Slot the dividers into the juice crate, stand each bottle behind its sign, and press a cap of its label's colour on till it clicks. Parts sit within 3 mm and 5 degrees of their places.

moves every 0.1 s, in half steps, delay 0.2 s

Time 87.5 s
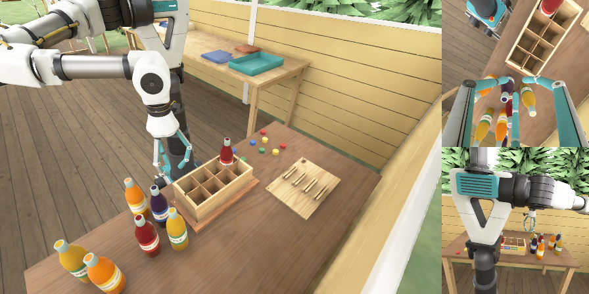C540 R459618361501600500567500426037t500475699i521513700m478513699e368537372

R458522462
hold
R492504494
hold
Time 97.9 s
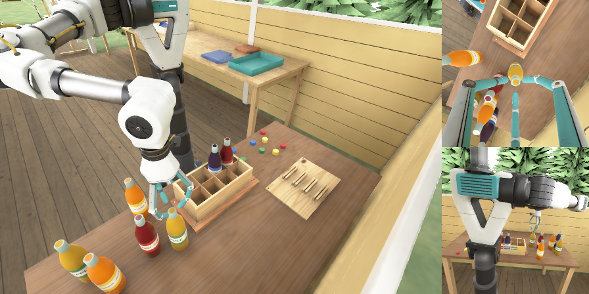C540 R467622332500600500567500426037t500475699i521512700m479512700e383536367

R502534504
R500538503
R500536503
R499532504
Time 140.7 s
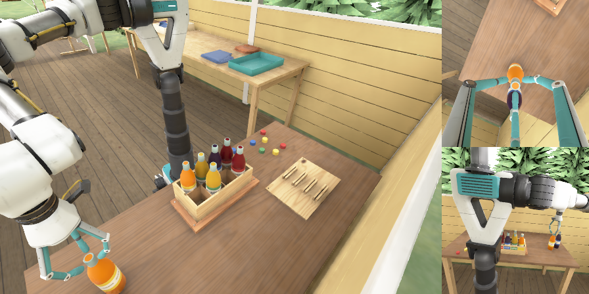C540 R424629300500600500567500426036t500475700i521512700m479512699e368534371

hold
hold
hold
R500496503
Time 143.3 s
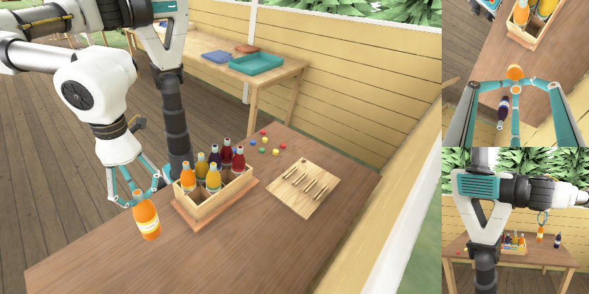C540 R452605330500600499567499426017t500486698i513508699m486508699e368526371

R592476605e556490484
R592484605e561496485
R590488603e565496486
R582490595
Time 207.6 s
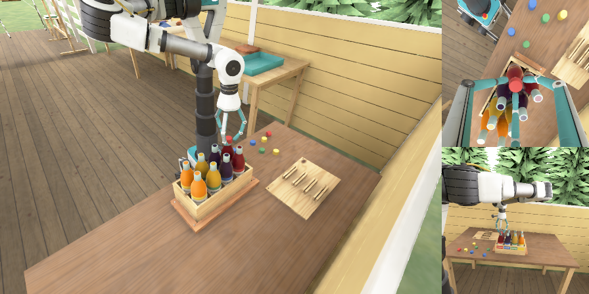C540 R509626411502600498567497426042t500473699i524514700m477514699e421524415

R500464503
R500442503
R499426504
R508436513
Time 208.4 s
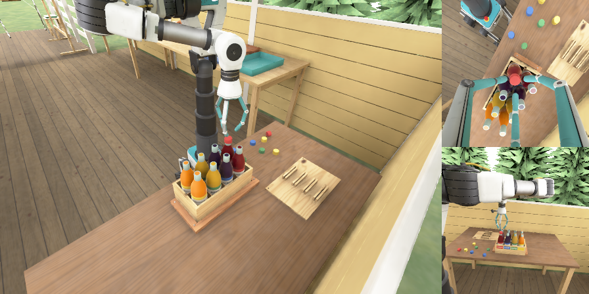C540 R511614413502600498567497426044t500472699i525514700m476514699e421520415

R582546598
R584550601502500501500e608530492
R583554603
R582558602502500501500
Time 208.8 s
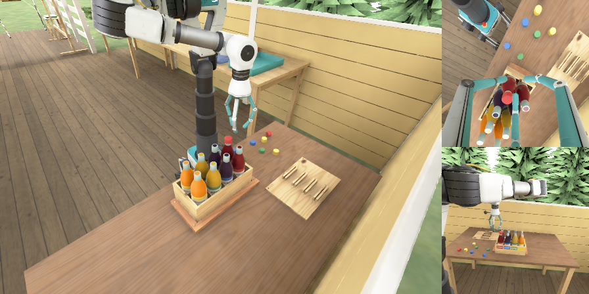C540 R522621427502600498567497426044t500472699i525514700m476514699e437523413

R581562599
R579568598
R579574595500500500500e608556525
R576578593e604560531
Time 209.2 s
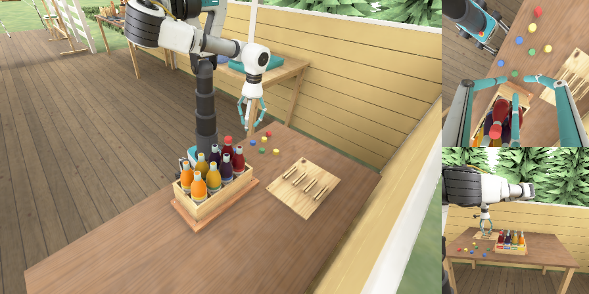C540 R536631443501600499567499426044t500472699i525514700m476514699e456531415

R573582590502500501500e597562537
R571586586e592568543
R569590585e588570549
R567592581e581572555
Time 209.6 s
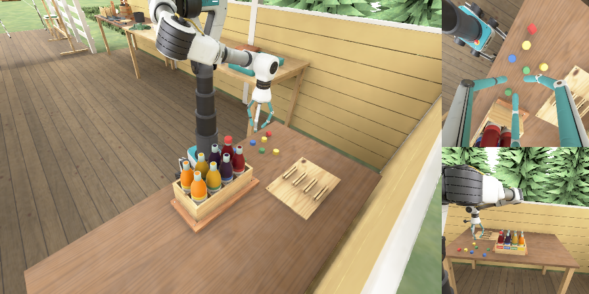C540 R548644458499600499567500426044t500472699i525514700m476514699e474541421

R560594577e572574558
R550590564e557570554
R536578546e540556544
R522556528
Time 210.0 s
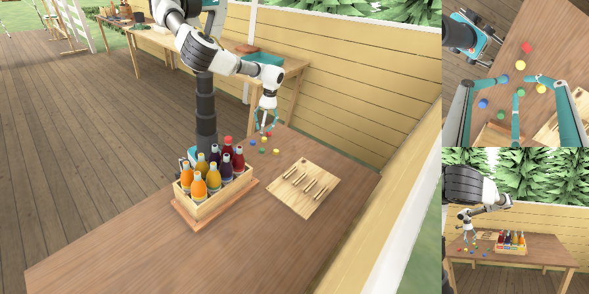C540 R559660470499600500567501426044t500472699i525514700m476514699e487553430

hold
R504512505
hold
hold
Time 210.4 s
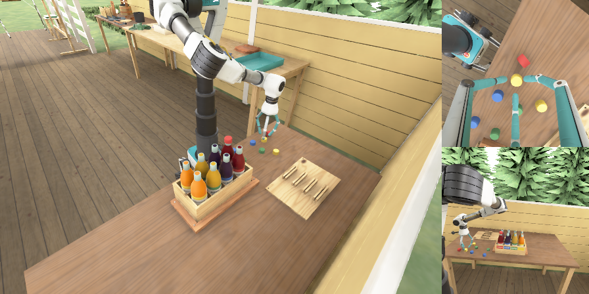C540 R563669475499600500567500426044t500472699i525514700m476514699e490557434

hold
R500512503
R502524504
R502532504
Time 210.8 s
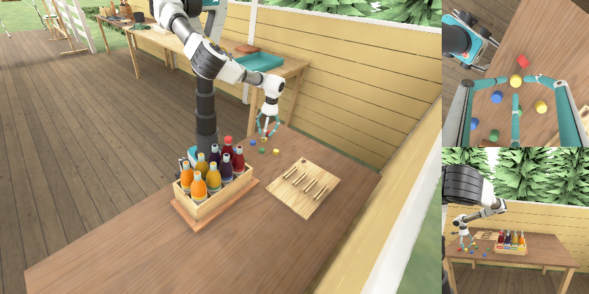C540 R563669475500600500567500426044t500472699i525514700m476514699e490558434

R503530502
R502520501
hold
R499504502
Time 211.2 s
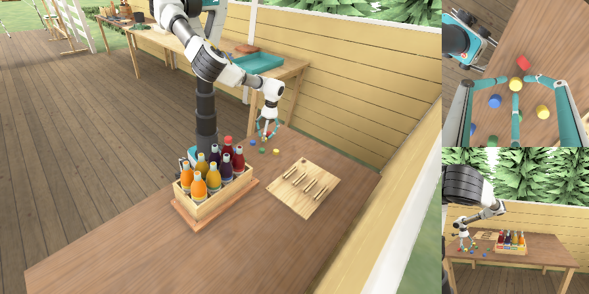C540 R563674475500600500567500426044t500472699i525514700m476514699e491561436

hold
hold
hold
Rt500505500i495498500m504498500
hold
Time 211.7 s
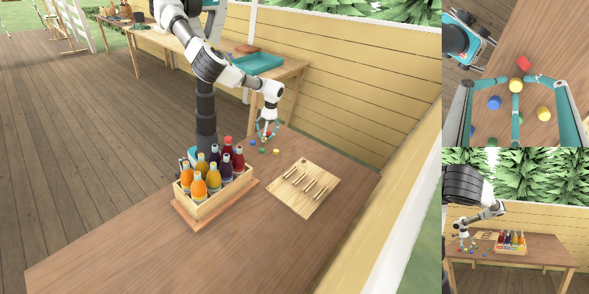C540 R563675475500600500567500426044t500472699i525514700m476514699e491561436

Rt500505500i495497500m504498500
Rt500505500i496497500m504498500
Rt500505500i496497500m504498500
Rt500505500i496497500m504498500
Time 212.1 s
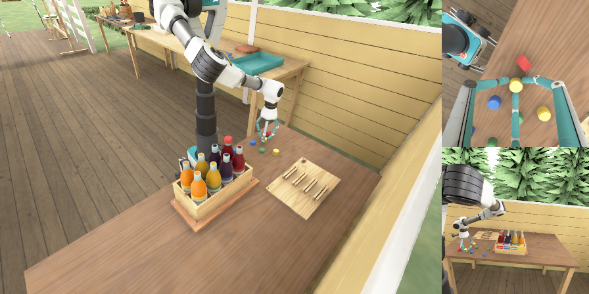C540 R563675475500600500567500426031t500478699i519511700m480512699e491561436

Rt500503499i496497499m504497499
Rt500510496i486492494m513492495
Rt500518494i476487490m523486491
Rt500520493i474485489m526485489
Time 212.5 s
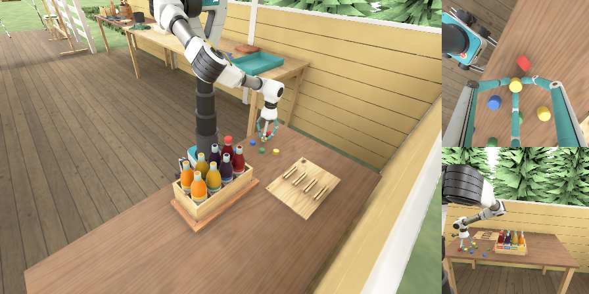C540 R563675475500600500567500426027t500481699i517510699m482511699e491561436

R500486503
R500462500
R493432492e488456472
R483404483e478436459
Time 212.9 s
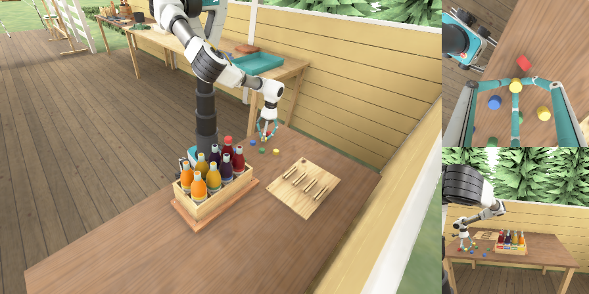C540 R563673475500600500567500426025t500482698i516510699m482510699e490560436

R468390469e461426449
R454386454e441422442
R439392441e427424441
R432400430e411428442
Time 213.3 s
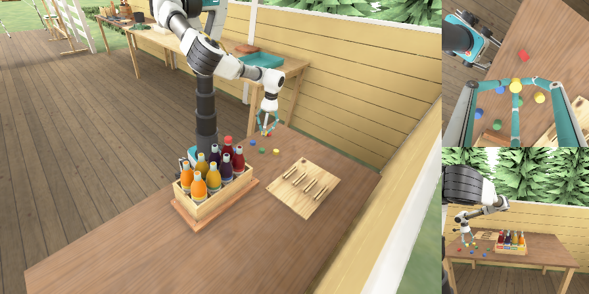C540 R559657470500600500567499426025t500482698i516510699m482510699e485549428

R425410423t500518494i476484490m527486489e400432447
R422416420e395434453
R420420419500500500500e392438461
R419420418e388438467
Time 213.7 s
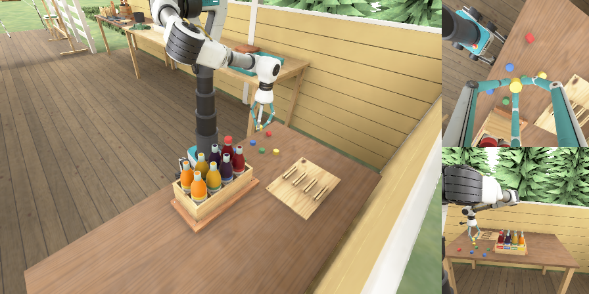C540 R547642457501600500567499426025t500482698i516510699m483511699e469538419

R419420418e389442476
R420420416e389444483
R420424416499500502500e387446489
R418428415e386452496
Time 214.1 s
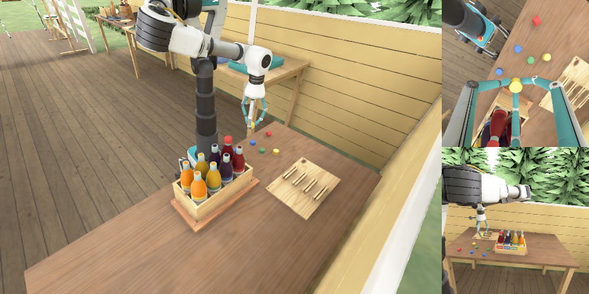C540 R533629443501600500567499426025t500482698i517510699m483511699e450528414

R413438412497500500500e382462502
R410448409e380470509
R408462405e381480514
R407474404e387486519
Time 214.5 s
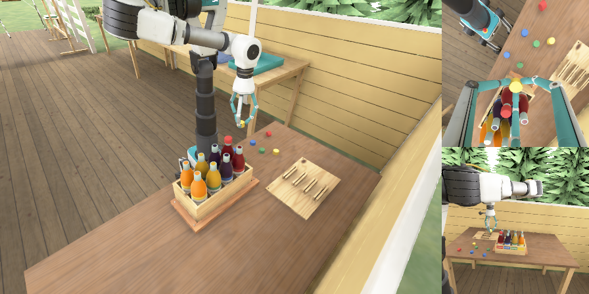C540 R519618428501600499567498426025t500482698i517510699m483511699e431521414

R405484403
R405490400
R405496400497500500500
R405500400e414506529
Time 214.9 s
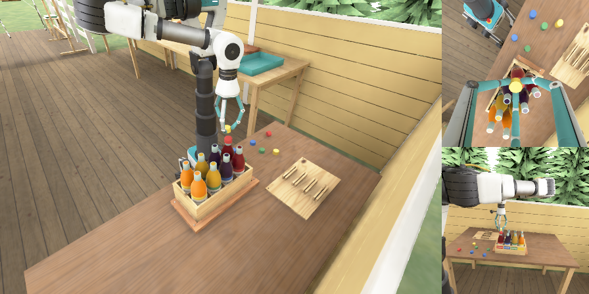C540 R504615411501600499567498426025t500482698i517510699m483511699e414520417

R402504401i475485489m525485489e424506529
R402506401e435506527
R405508403e445510524
R408512405e451508523
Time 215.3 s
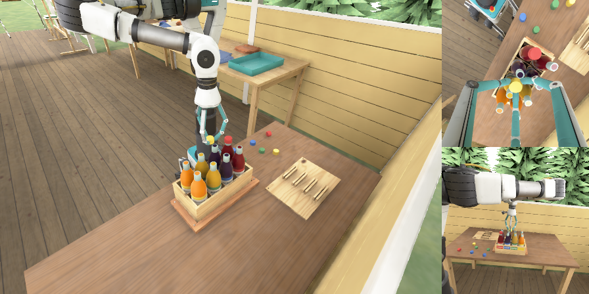C540 R488616394502600498567498426025t500482698i517510699m483510699e401520422

R420514419e465510517
R437518437e476508512
R460516460
R480510480
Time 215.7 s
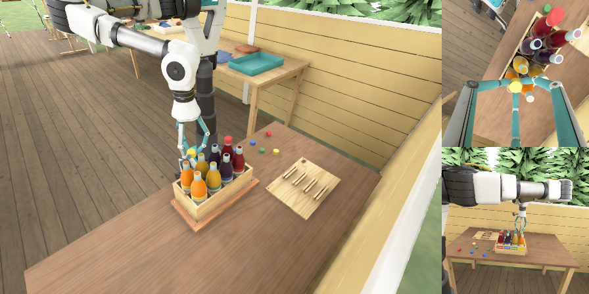C540 R474618380502600498567497426025t500482698i516510699m483510699e395522425

R492502494
hold
R500496503498500499500
hold
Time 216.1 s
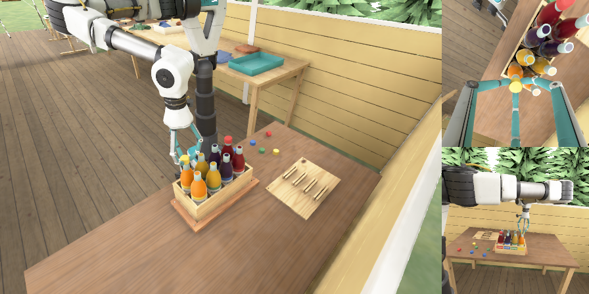C540 R471620377502600498567497426025t500482698i516510699m483510699e394522425

hold
R502498504500500500500
R504500505502500501500
R505504506
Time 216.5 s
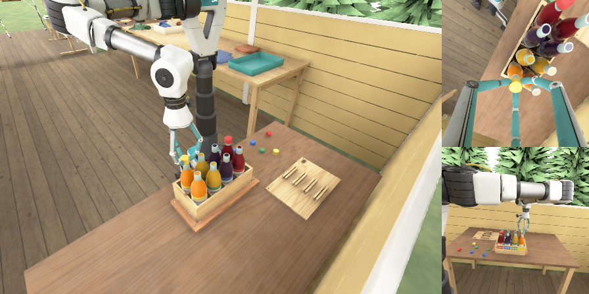C540 R471620377502600498567497426025t500482698i516510699m483510699e394522425

R505506506500500503500
R504508505
R502510504
R502514504i474486489m526486489
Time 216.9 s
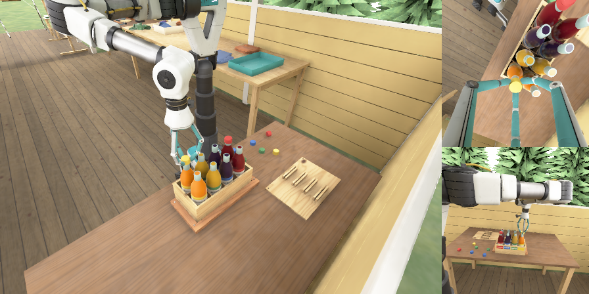C540 R472621377501600498567498426025t500482698i516510699m483510699e395523424

R502514504500500500500
R500514503
R500514503
hold
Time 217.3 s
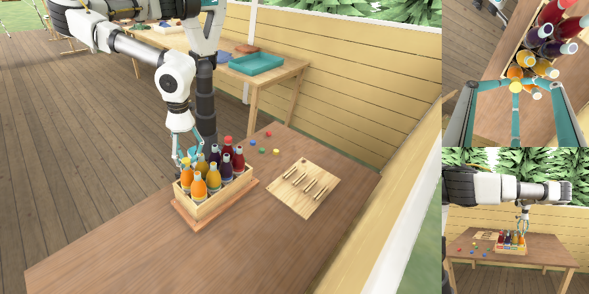C540 R472624377501600498567498426025t500482698i516510699m483510699e396524424

hold
hold
Rt500513496i481488492m520490492
Rt500504499i493496498m507496498
Rt500499500i501500500m499500500
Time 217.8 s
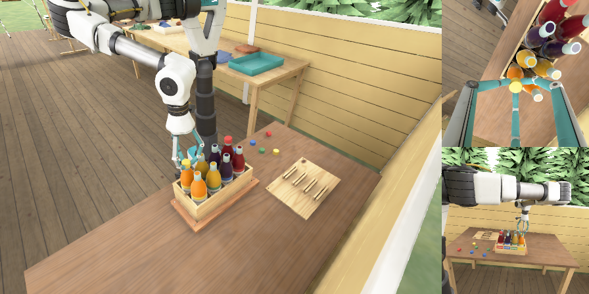C540 R472625377501600498567498426025t500482698i516510699m483510699e396524424

Rt500499500i501501500m499501500
Rt500499500i501501500m499501500
Rt500498500i502501500m499501500
Rt500497500i502501500m498501500
Rt500498500
Rt500498500i502501500
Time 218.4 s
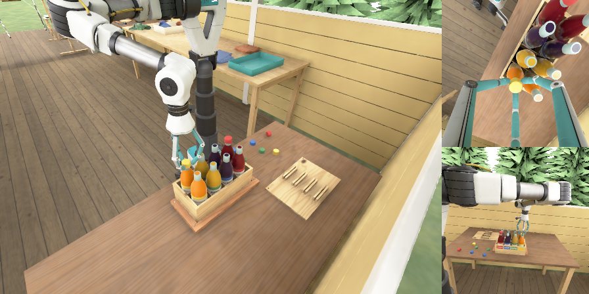C540 R472625377501600498567498426032t500479699i519512699m480512699e396524424

R500490503t500498500
R500480503
R502468501502500501500t500499501i501500500
R502462501503500502500m499500500
R503470502
